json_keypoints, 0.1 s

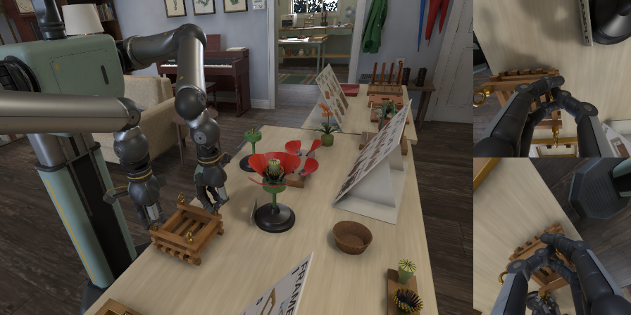R 440 -171 110, 1 1 -100, -83 55 0, 0, tips 0 -2 142, 23 -8 140, 0 14 149, -23 -9 140. L 563 -47 107, -1 0 -100, 98 -20 -1, 4, tips 0 6 144, 23 9 141, 0 -16 148, -23 10 140. Base. Camera 918 -588 607, -39 79 -48, 91 41 -7
{"right": {"points": [439.1, -171.7, 230.5, 448.1, -176.1, 110.5, 431.4, -165.0, 110.5], "thumb": [0.0, -2.3, 142.4], "index": [23.0, -8.3, 140.3], "middle": [0.0, 13.8, 149.2], "ring": [-23.0, -9.4, 140.4]}, "left": {"points": [564.3, -47.6, 226.8, 574.8, -49.6, 106.7, 551.3, -44.7, 106.9], "thumb": [0.0, 5.7, 144.1], "index": [23.0, 9.0, 140.5], "middle": [0.0, -16.0, 148.2], "ring": [-23.0, 9.6, 140.1]}, "base": [0.0, 0.0, 0.000]}

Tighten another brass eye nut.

{"right": {"points": [437.6, -171.0, 228.6, 449.6, -177.3, 108.5, 426.5, -162.0, 108.6], "thumb": [0.0, -8.3, 142.9], "index": [23.0, -0.3, 142.3], "middle": [0.0, 20.8, 149.7], "ring": [-23.0, -1.4, 142.4]}, "left": {"points": [562.3, -48.4, 226.5, 575.4, -51.3, 106.4, 546.6, -45.4, 106.7], "thumb": [0.0, 9.6, 143.6], "index": [23.0, 1.0, 142.0], "middle": [0.0, -20.6, 148.2], "ring": [-23.0, 1.6, 141.7]}, "base": [0.0, -0.2, 0.000]}
